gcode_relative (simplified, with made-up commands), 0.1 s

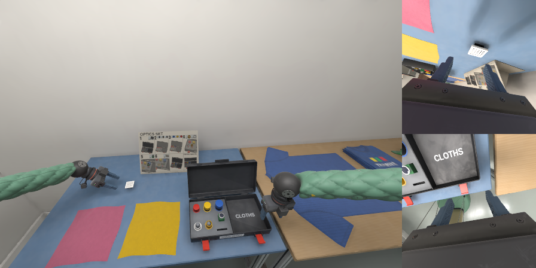R 503 -294 183, 0 0 -100, 13 -99 0, 70. L 730 533 92, 20 -64 -74, 96 30 0, 67. Base. Camera 150 5 837, 83 2 -55, 2 -100 0

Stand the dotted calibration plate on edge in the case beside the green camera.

T1 G91 G1 X0.6 Y0.0 Z-0.3
T2 G91 G1 X6.6 Y2.4 Z-6.6 A-0.9 B-0.3 C-1.4 S67.2
